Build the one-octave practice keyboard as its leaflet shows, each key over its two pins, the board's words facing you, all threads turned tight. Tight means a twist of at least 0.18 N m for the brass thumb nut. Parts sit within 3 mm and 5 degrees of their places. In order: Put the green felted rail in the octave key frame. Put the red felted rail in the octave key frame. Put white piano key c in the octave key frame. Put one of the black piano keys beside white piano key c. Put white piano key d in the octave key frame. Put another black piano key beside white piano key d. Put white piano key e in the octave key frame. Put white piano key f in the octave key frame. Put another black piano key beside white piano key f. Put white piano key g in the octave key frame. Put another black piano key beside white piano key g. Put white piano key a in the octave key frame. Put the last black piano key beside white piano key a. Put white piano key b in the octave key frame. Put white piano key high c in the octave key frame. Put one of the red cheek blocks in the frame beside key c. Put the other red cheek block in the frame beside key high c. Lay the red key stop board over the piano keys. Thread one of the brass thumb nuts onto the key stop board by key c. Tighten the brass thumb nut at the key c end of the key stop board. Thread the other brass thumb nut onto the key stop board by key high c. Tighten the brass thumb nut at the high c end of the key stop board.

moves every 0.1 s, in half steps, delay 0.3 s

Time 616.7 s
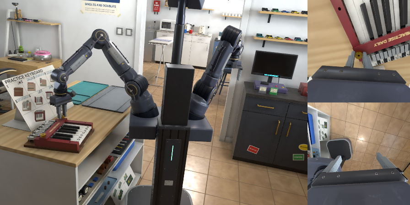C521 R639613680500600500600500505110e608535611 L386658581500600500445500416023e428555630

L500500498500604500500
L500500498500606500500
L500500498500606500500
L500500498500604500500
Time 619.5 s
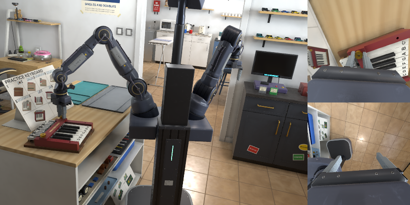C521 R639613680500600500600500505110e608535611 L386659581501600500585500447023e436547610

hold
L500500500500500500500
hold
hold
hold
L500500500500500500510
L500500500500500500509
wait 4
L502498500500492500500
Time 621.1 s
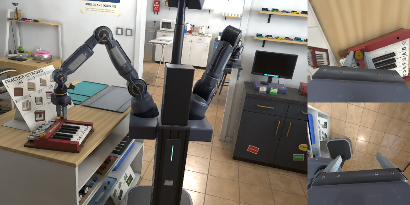C521 R638613680500600500600500505110e608535611 L386658581500600500591500460032e436547610

L502498498500394500500
L502498500500396500500
L502498500500398500500
L500500500500394500500
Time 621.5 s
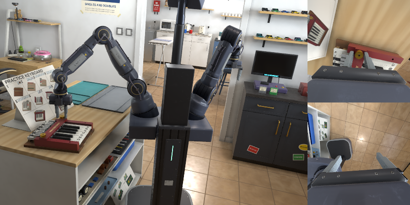C521 R638613680500600500600500505110e608535611 L386659581500600500596500526032e435548612

L500500500500396500500
L500498500500396500500
L502498500500394498500
L502500500500396500500
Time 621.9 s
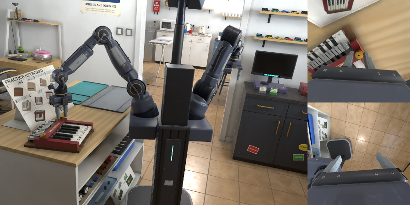C521 R638613680500600500600500505110e608535611 L386659581500600500550500586032e434548615

L500500500500396500500
L502500500500396500500
L500500500500396500500
L500498500500398500500
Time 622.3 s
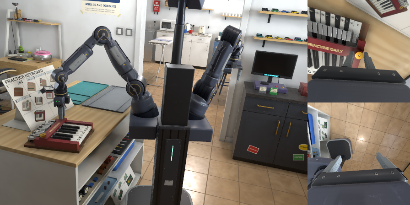C521 R638613680500600500600500505110e608535611 L386659581500600500464500593032e433549618

L502498500500396500500
L502500500500394500500
L502500500500394500500
L500498500500396500500
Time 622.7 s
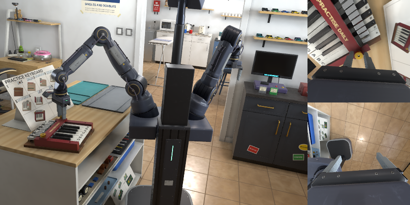C521 R638613680500600500600500505110e608535611 L386658581500600500414500550032e432551622

L500500500500396500500
L500500498500396500500
L502500498500396500500
L502498500500402500500
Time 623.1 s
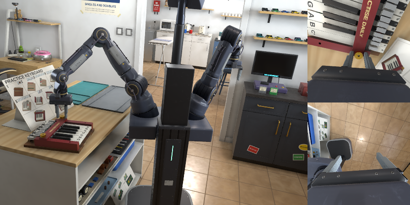C521 R638613680500600500600500505110e608535611 L386659581500600500404500474032e430553626

L500498500500442500500
L500498500500478500500
hold
L502500500500500500468
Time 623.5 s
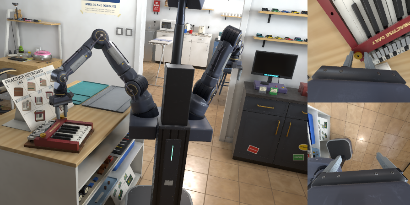C521 R638613680500600500600500505110e608535611 L386659581501600500445500417032e428556630

hold
hold
hold
hold
hold
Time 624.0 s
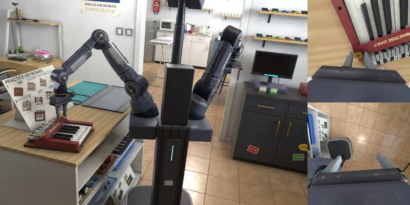C521 R638613680500600500600500505110e608535611 L386659581501600500448500415031e428556631

L500498498500508502500
L500498498500544502500
L500498498500582500500
L500498498500600500500
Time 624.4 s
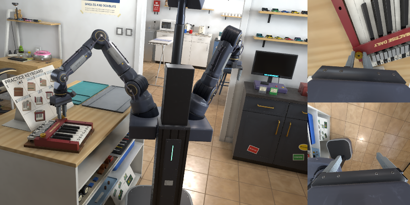C521 R638613680500600500600500505110e608535611 L386659581501600500447501415023e428556630

L500498498500606502500
L500498498500604502500
L500500498500606500500
L500500498500604500500
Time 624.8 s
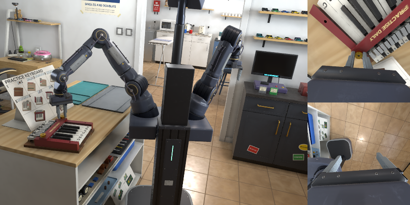C521 R639613680500600500600500505110e608535611 L386659581500600500405501468023e430553626

L500500498500604502500
L500500498500602502500
L500500498500604500500
L500500498500604500500
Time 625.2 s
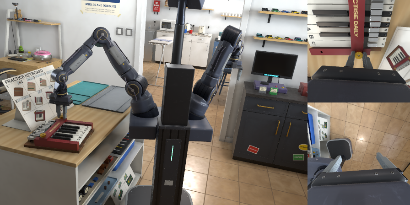C521 R639613680500600500600500505110e608535611 L386659581501600500407500537023e432551621

L500500498500606500500
L500500498500604500500
L500500498500604502500
L500500498500604502500
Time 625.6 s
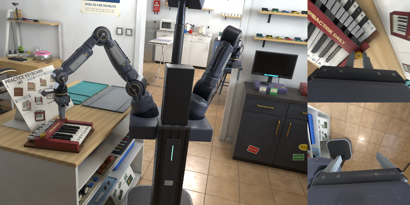C521 R639613680500600500600500505110e608535611 L386659581501600500469500595023e433549618

L500500498500604500500
L500500498500602500500
L500500498500604500500
L500500498500606500500
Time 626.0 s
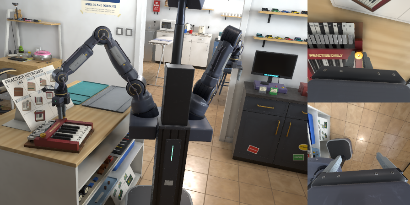C521 R639613680500600500600500505110e608535611 L386659581500600500536500593023e434548615

L500500498500604500500
L500500498500604500500
L500500498500604500500
L500500498500604500500
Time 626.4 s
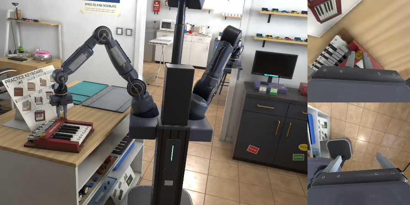C521 R639613680500600500600500505110e608535611 L386659581500600500592500540023e435548612

L500500498500596500500
L500500498500558500500
L500500498500520500500
L500500498500504500500
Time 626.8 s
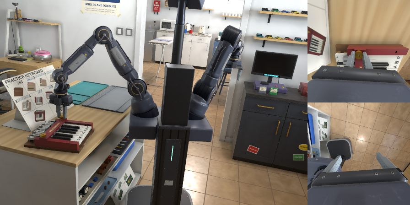C521 R639613680500600500600500505110e608535611 L386659581500600500590500456023e436547610

hold
L500500498500498500510
L500500498500498500509
hold
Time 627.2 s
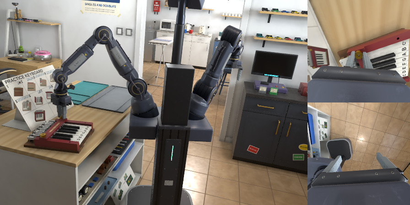C521 R639613680500600500600500505110e608535611 L386659581500600500585500448023e436547610

hold
hold
L502500500
L502498500500492500500
L502498500500456500500
